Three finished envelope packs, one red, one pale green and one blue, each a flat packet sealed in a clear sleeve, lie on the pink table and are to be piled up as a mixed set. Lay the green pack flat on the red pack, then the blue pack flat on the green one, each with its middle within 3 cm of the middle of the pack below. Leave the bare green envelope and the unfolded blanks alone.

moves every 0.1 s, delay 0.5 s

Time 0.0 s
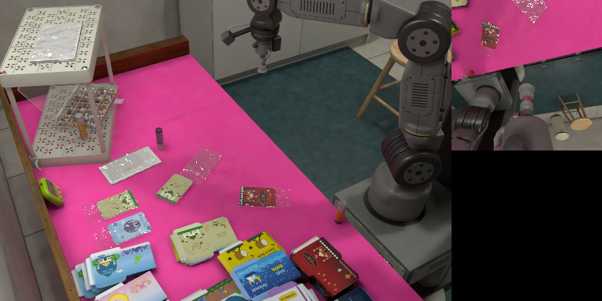C542 R526664509500600500452500588040e604617471

hold
B500496500
B500487500
B500474500
B500461500
B500451500
B500444501
B500440501
B500438500
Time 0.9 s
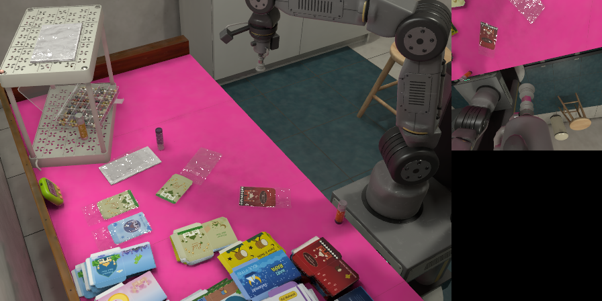C542 R524664512500600500452500588040e603617473

B499439500
B499442500
B500449500
B500459500
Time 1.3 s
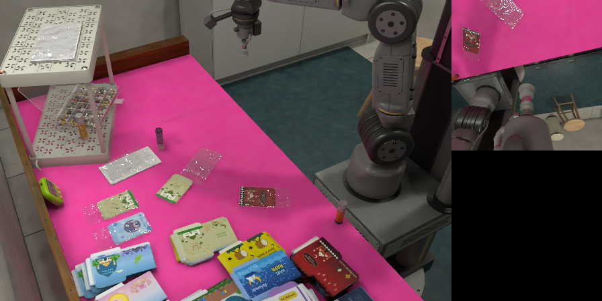C542 R513664531500600500452500588040e594617490

B500470501
B500482501
hold
hold
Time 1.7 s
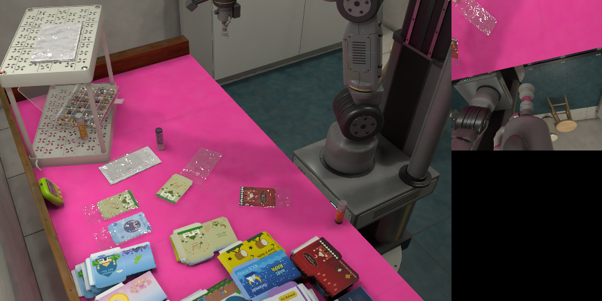C542 R501664555500600500452500588040e581617514

hold
hold
hold
R494506490500501500500
